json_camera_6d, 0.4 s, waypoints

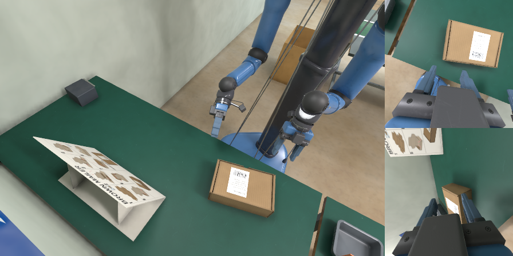R 96 24 875, -27 95 -14, 10 17 98, 60. L 349 99 786, -24 83 50, -94 -33 9, 60. Base. Camera 841, 5 -63 -78
{"right": {"position": [0.096, 0.024, 0.875], "rotation": [-0.959, -0.247, 0.138, 0.097, 0.173, 0.980], "gripper": 0.060}, "left": {"position": [0.349, 0.099, 0.786], "rotation": [-0.235, 0.449, -0.862, -0.942, -0.325, 0.087], "gripper": 0.060}, "base": [0.000, 0.000, 0.000]}

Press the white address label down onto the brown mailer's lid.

{"right": {"position": [0.095, 0.025, 0.875], "rotation": [-0.959, -0.247, 0.139, 0.097, 0.172, 0.980], "gripper": 0.060}, "left": {"position": [0.347, 0.100, 0.787], "rotation": [-0.236, 0.451, -0.861, -0.942, -0.323, 0.090], "gripper": 0.060}, "base": [0.000, 0.000, 0.000]}
